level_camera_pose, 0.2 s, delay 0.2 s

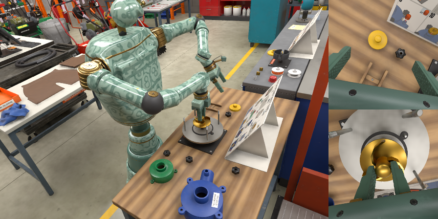R 97 728 951, -1 100 0, 56 1 83, 27. L 252 696 1189, 49 86 -16, -31 0 -95, 110. Base. Camera 1717, -8 57 82, 99 13 0
R524682488499600500556501583027 L563674547549586484469500405110 B500500500

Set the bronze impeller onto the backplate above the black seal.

R525686488500600500556500583000
